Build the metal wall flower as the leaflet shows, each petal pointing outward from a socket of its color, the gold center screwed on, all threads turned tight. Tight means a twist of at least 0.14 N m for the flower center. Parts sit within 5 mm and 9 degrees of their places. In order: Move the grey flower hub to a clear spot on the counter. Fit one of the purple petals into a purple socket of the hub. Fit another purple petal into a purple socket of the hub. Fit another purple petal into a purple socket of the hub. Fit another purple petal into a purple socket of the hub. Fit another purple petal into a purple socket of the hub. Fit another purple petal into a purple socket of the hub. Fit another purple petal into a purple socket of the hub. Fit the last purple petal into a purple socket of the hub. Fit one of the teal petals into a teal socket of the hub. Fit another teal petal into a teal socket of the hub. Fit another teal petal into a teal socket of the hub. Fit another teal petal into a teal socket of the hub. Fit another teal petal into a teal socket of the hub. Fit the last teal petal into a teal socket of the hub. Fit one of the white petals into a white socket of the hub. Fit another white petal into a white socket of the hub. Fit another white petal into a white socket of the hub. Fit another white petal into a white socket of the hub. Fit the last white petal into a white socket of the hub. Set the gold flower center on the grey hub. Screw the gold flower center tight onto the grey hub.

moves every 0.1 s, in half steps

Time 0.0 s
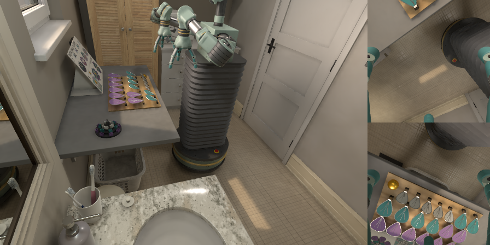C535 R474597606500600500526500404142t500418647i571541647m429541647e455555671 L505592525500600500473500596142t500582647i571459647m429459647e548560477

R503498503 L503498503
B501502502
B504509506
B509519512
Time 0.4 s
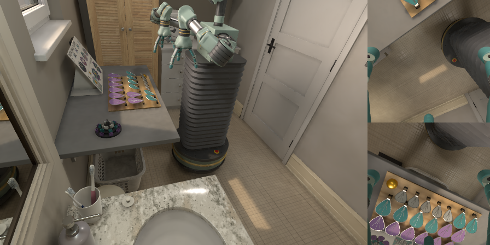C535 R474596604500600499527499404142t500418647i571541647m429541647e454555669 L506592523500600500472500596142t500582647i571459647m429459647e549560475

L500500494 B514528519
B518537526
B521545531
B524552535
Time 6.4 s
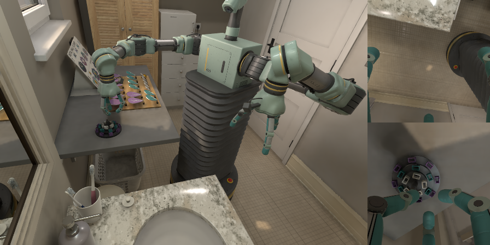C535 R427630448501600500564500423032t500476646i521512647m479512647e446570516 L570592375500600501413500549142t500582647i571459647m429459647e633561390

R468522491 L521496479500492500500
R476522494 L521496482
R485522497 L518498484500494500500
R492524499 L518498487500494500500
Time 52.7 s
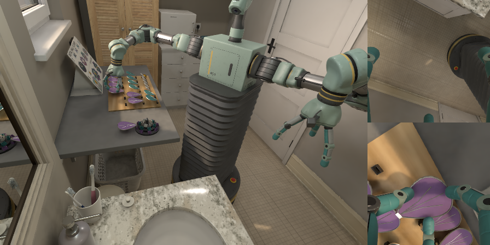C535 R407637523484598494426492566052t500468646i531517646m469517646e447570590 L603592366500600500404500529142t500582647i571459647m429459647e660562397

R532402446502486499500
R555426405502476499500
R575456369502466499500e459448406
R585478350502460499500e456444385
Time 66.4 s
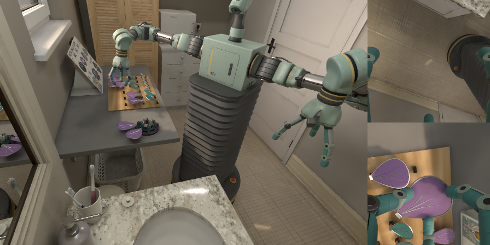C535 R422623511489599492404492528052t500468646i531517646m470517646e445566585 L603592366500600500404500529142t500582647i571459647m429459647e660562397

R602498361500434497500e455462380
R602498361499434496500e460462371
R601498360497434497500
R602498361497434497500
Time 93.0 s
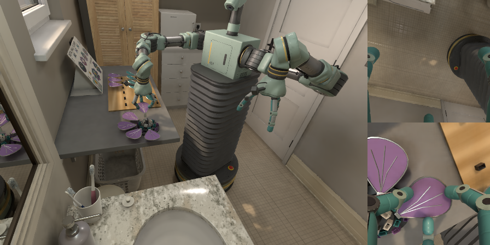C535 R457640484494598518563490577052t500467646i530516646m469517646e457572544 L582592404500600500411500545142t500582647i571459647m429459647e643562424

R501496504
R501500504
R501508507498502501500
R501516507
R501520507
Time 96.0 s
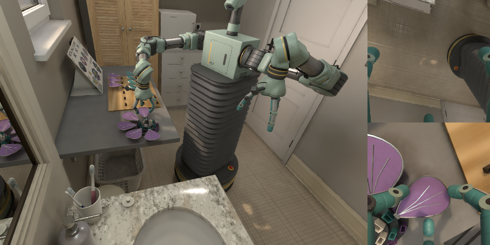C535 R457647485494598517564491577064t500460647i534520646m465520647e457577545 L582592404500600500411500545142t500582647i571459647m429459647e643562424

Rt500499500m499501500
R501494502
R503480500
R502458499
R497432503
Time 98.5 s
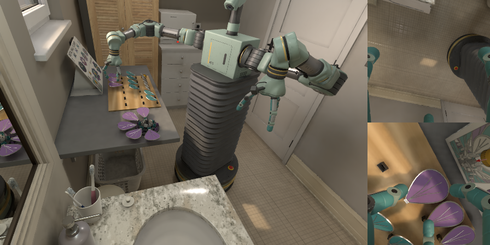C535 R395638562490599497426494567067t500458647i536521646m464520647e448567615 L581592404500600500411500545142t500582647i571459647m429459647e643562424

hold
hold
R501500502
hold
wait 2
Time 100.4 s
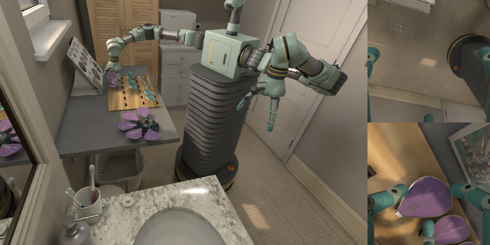C535 R394647561489599497425494566067t500458647i536521646m464520647e447572613 L581592404500600500411500545142t500582647i571459647m429459647e643562424

hold
R501500502
Rt500505500i497498501m504498500
Ri496498501
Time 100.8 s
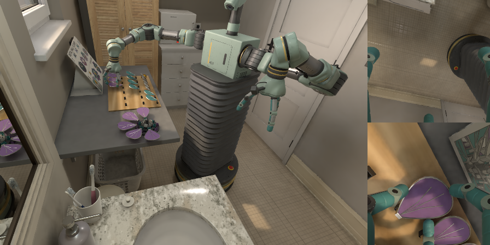C535 R394648561489599497425494566064t500461647i535520647m465520647e447572613 L582592404500600500411500545142t500582647i571459647m429459647e643562424

Rt500505500i496498500m505498500
Rt500501500i499500500m501500500
Rt500505498i494496498m506496498
Rt500506498i493496498m507496498
Rt500507498i492496498m507496498
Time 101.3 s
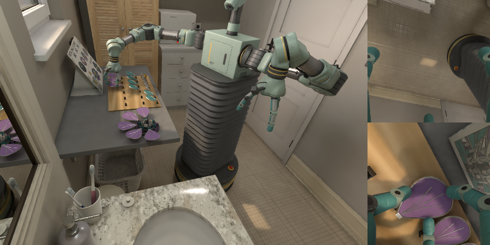C535 R394648561489599497425494566055t500465646i531517646m469518646e447572613 L582592404500600500411500545142t500582647i571459647m429459647e643562424

Ri493496499m507496499
Rt500504499i492496498m508496498
Rt500505499i491495498m509495498
Rt500506499i490495497m510495497
Rt500507499i488494497m511494497
Rt500508498i487494496m513493496
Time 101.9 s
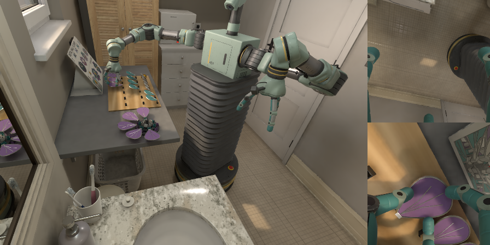C535 R394648561489599497425494566052t500468646i531517646m470517646e447572613 L582592404500600500411500545142t500582647i571459647m429459647e643562424

Ri486493496m514493496
R505496503497500505500t500509497i485492495m514492495
R507492505495500512500
R507486505
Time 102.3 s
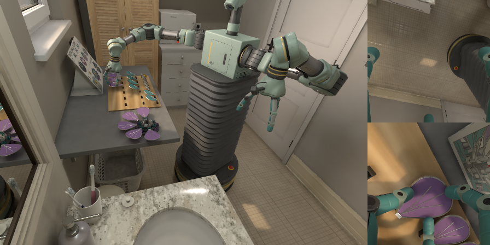C535 R394647561486599496426492566052t500468646i531517646m470517646e448572615 L581592404500600500411500545142t500582647i571459647m429459647e643562424

R505480503497500508500
R504474502
R503466500
R501450502
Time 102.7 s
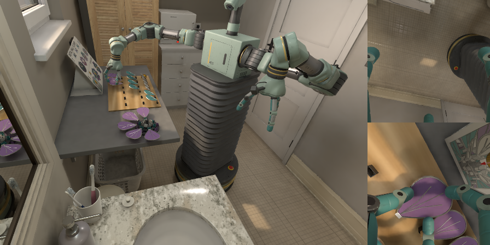C535 R394644562484598495426491567052t500468646i531517646m469517646e449571617 L581592404500600500411500545142t500582647i571459647m429459647e643562424

R503432500
R507408496499504498500
R517394486499512498500
R539402456499532496500
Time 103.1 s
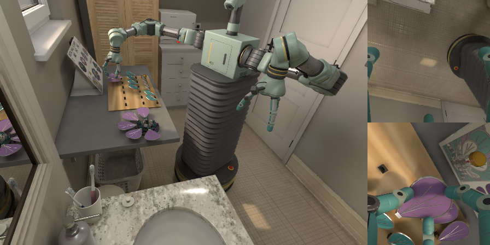C535 R396630560484599494428492569052t500467646i531517646m469517646e449565618 L581592404500600500411500545142t500582647i571459647m429459647e643562424

R565424422498556491500
R584454393498580489500
R594476374497598487500
R599490367500608487500
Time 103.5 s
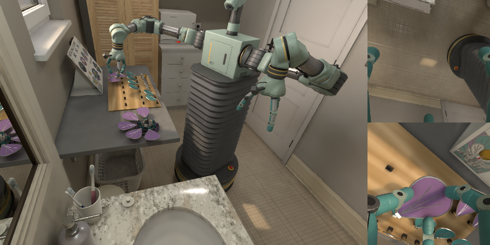C535 R408623544488599499461497592052t500467646i531517646m469517646e447560610 L582592404500600500411500545142t500582647i571459647m429459647e643562424

R605496367501614489500
R612496369502616490500
R620498373502616493500
R631498376503616495500
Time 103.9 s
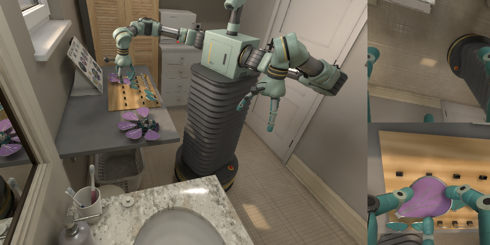C535 R425623523495600505522496598052t500467646i531517646m469517646e445560591 L582592404500600500411500545142t500582647i571459647m429459647e643562424

R642498380506616495500
R653498384507616496500
R659498387511616498500
R665498389513616500500
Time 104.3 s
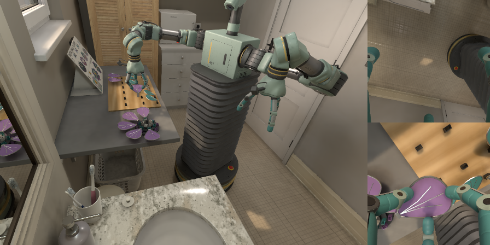C535 R448623505502599511574492567052t500467646i531517646m469517646e447563572 L582592404500600500411500545142t500582647i571459647m429459647e643562424

R665500391514612501500
R659510397513600502500
R641524407511582504500
R606550430508556503500
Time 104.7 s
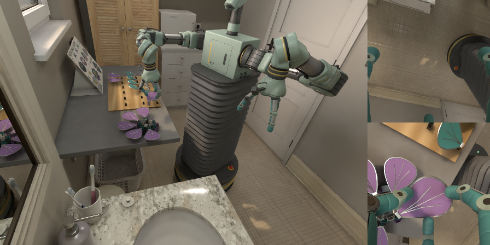C535 R472625488507598516597490521052t500467646i531517646m469517646e454568551 L582592403500600500411500545142t500582647i571459647m429459647e643562424

R566572457504534502500
R533580480
R512572492500508500500e513562484
R504548499
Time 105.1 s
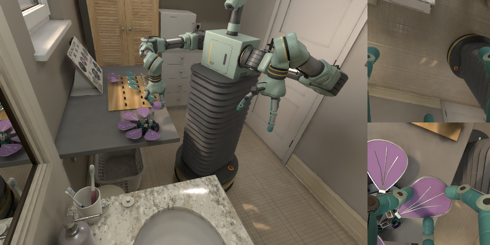C535 R478637484509598517599490510052t500467646i531517646m469517646e458577543 L582592404500600500411500545142t500582647i571459647m429459647e643562424

hold
hold
hold
hold
hold
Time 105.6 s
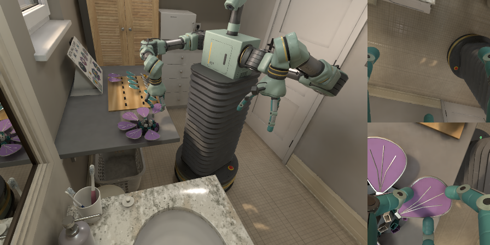C535 R478639484508598517599490510052t500467646i531517646m469517646e458580543 L582592404500600500411500545142t500582647i571459647m429459647e643562424

hold
hold
R500498506
R498498507
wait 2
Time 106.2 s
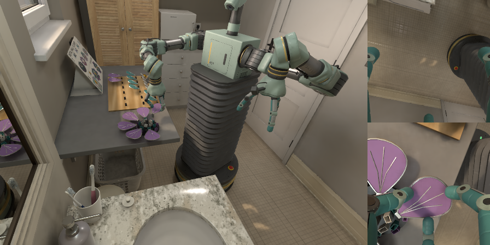C535 R478639484508598517599490510052t500467646i531517646m469517646e458580543 L582592404500600500411500545142t500582647i571459647m429459647e643562424

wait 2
R501506502
R500514500
R500520500
R501520502
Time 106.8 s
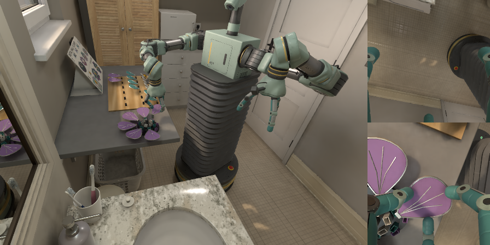C535 R478641484508598517599490510052t500467646i531517646m469517646e458581543 L582592404500600500411500545142t500582647i571459647m429459647e643562424

R501518502
R501514502
R500512503
R501510504
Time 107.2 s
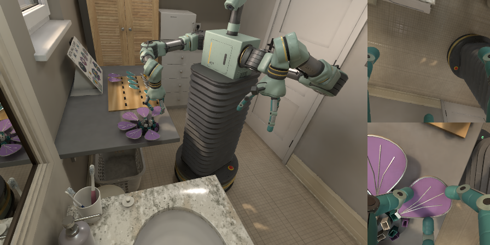C535 R478644484508598517599490510052t500467646i531517646m469517646e459583543 L582592404500600500411500545142t500582647i571459647m429459647e643562424

R501506504
hold
hold
hold
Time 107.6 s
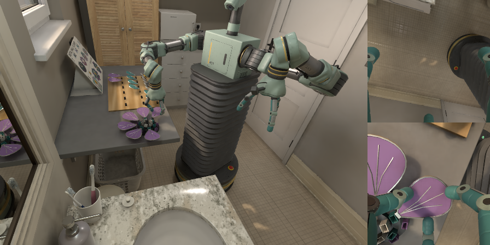C535 R478645484508598517599490510052t500467646i530517646m469517646e459584543 L582592404500600500411500545142t500582647i571459647m429459647e643562424

R500502503
R500506503
R500510503
R501510502i486493495
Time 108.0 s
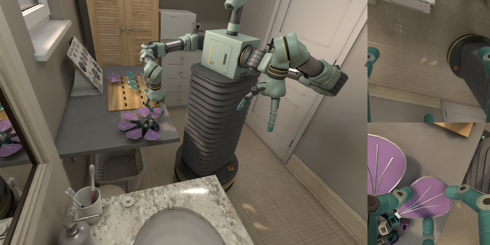C535 R478646484508598517599490510052t500467646i530517646m469517646e459585543 L582592404500600500411500545142t500582647i571459647m429459647e643562424

Rt500505498i490495497m510495497
Rt500498500i498500499m502500499
Rt500493501i504503500m496503501
Rt500492501i505504500m495504501
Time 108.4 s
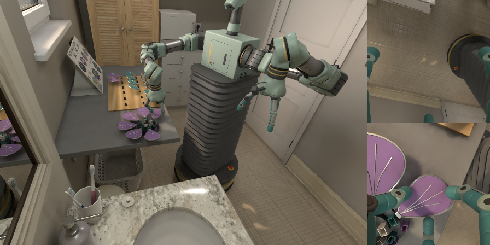C535 R478647484508598517599490510057t500463646i532518646m468518646e459585543 L582592404500600500411500545142t500582647i571459647m429459647e643562424

Rt500493501
Rt500497500
hold
R501494504
R498478501t500501500
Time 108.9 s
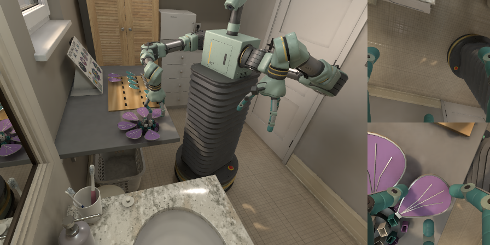C535 R478647484508598517599490510066t500459646i535521646m465520647e459585543 L582592404500600500411500545142t500582647i571459647m429459647e643562424

R497458500
R490430504
R482412513498496501500
R462404538497484500500
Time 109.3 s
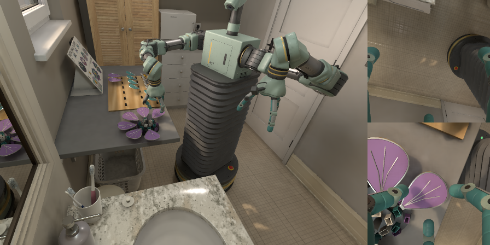C535 R477639484508598516599490510065t500460646i535521646m465520647e458579543 L582592403500600500411500545142t500582647i571459647m429459647e643562424

R441410567496468498500t500498500i501500500m499501500
R415434597492446497500
R396460619489424494500
R384482632488408495500
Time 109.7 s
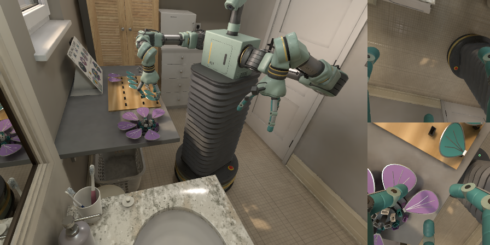C535 R465628495506599514594490533067t500458646i536520646m464521647e451569557 L582592404500600500411500545142t500582647i571459647m429459647e643562424

R381492637488400495500
R379496639489398496500e470478652
R381498640489396496500e481484649
R381498640490396498500e491486645
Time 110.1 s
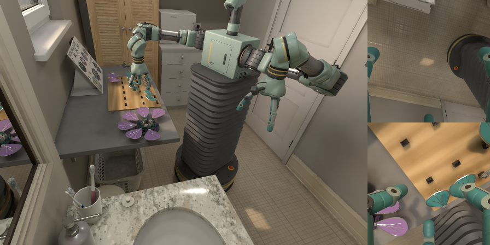C535 R446627516502600509563492577068t500458646i536520646m464521647e445565581 L582592404500600500411500545142t500582647i571459647m429459647e643562424

R379498639492394499500
R379498639493394501500
R378498640494394502500
R378498640495394504500
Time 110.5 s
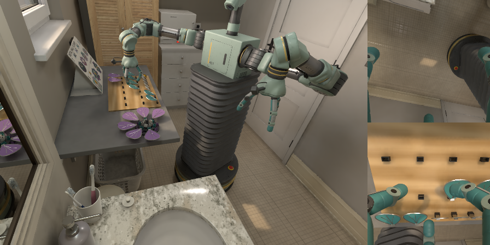C535 R428627537498600505512496599068t500458646i536520646m464521647e446563603 L582592404500600500411500545142t500582647i571459647m429459647e643562424

R378498640495394507500
R379498639497394508500
R381500637498396510500
R384508635501406510500
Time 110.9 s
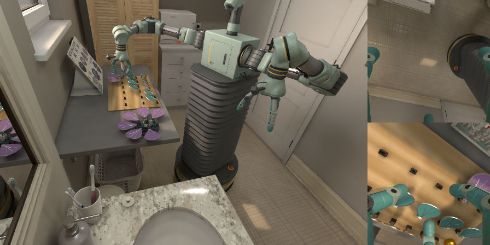C535 R408627559493600499457498590068t500458646i536520646m464521647e450563619 L582592404500600500411500545142t500582647i571459647m429459647e643562424

R390518627501418510500
R407538610501442507500
R424556587501462504500
R448566559
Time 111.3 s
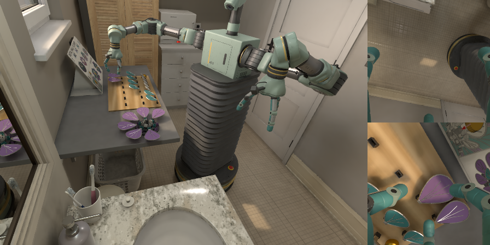C535 R393632576490599496428495569068t500458646i536520646m464521647e451566624 L582592404500600500411500545142t500582647i571459647m429459647e643562424

R466564534
R485544516
R495524507
hold
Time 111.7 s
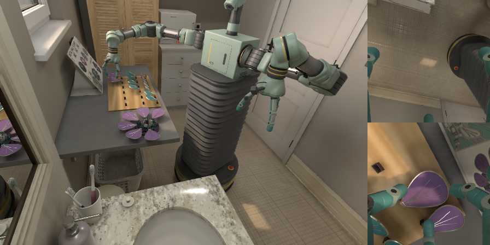C535 R388641581490599496426495567068t500458646i536520646m464521647e451570623 L581592404500600500411500545142t500582647i571459647m429459647e643562424

hold
hold
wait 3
R503496497
hold
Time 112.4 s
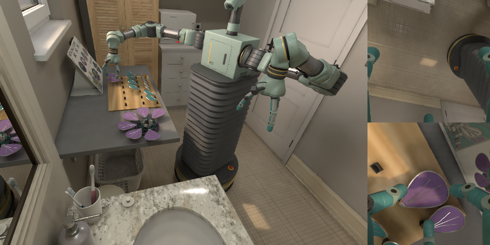C535 R388641581490599497426495567068t500458646i536520646m464521647e451570623 L581592404500600500411500545142t500582647i571459647m429459647e643562424

hold
hold
hold
R501512502
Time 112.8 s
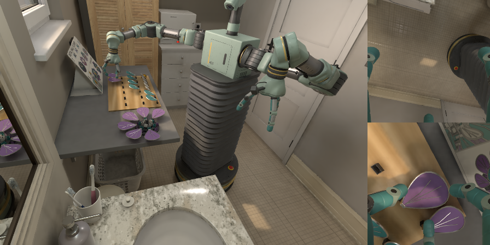C535 R388641580490599497426495567068t500458646i536520646m464521647e451570623 L581592404500600500411500545142t500582647i571459647m429459647e643562424

R500526500
R500534500
R500532500
R500524500
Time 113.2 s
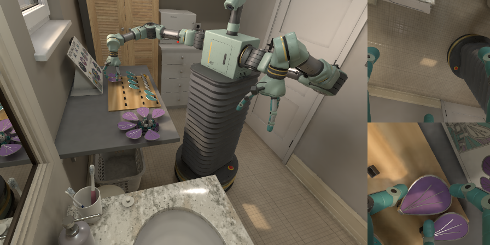C535 R388646580490599497426495567068t500458646i536520646m464521647e450572622 L581592404500600500411500545142t500582647i571459647m429459647e643562424

R501516502
R501510502
hold
hold
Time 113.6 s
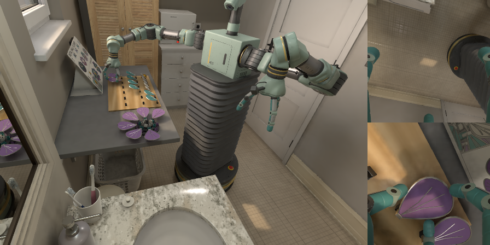C535 R388648580490599497426495567068t500458646i536520646m464521647e450573622 L581592404500600500411500545142t500582647i571459647m429459647e643562424

Rt500504500i497498500m504498500
Rt500505500i496498500m504497500
Rm504497500
Rt500505500i501501500m500500499
Rt500503500i496498500m505497499
Rt500505499i492496499m509495498
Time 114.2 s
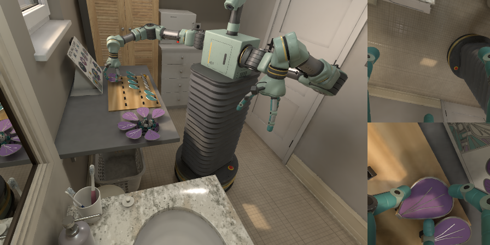C535 R388648580490599497426495567061t500463647i534520646m466520646e450573622 L582592404500600500411500545142t500582647i571459647m429459647e643562424

Rt500504499
Rt500506499i492496499m508495499
Rt500505499i492496498m508495498
Rt500505499i491495498m509495498
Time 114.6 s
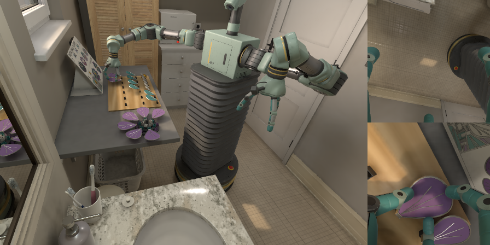C535 R388648580489599497426494567052t500468646i531517646m470517646e450573622 L582592404500600500411500545142t500582647i571459647m429459647e643562424

Rt500505499i490495497m510494497
Ri489494497m512494497
Rt500507498i487494496m513493496
R503500500498500501500t500508498i486493496m514493496
R504496502498500507500t500509497i485492495m515492495
R507492502495500512500
R507486502495500512500
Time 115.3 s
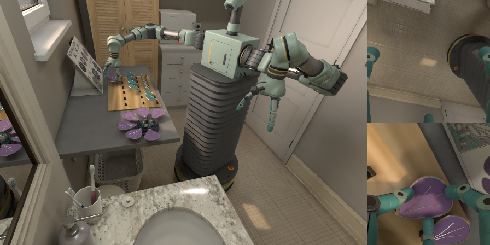C535 R388647580487599496426493567052t500468646i531517646m470517646e451573624 L582592404500600500411500545142t500582647i571459647m429459647e643562424

R507482502
R504474502
R503466500
R503450500
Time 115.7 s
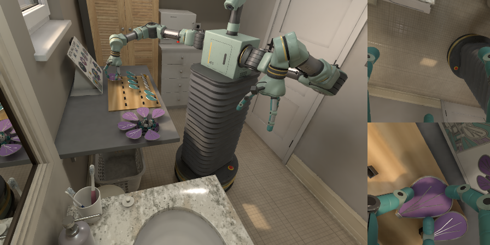C535 R388644580483598494426491567052t500468646i531517646m470517646e452572627 L581592404500600500411500545142t500582647i571459647m429459647e643562424

R503434500
R506412498500504500500
R511398488499508498500
R531404457497524497500
